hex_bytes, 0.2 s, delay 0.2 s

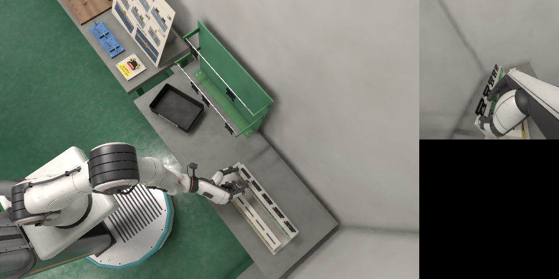R 133 1082 153, 73 44 52, 59 -2 -81, 28, tips 21 32 177, 21 101 178, 9 62 105, -14 57 93, -30 56 84. Base. Camera 1186, 0 96 28, 100 0 0

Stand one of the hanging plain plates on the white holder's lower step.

8996077CE800800800CBF800800800800800800800800800800800800800800800800800800
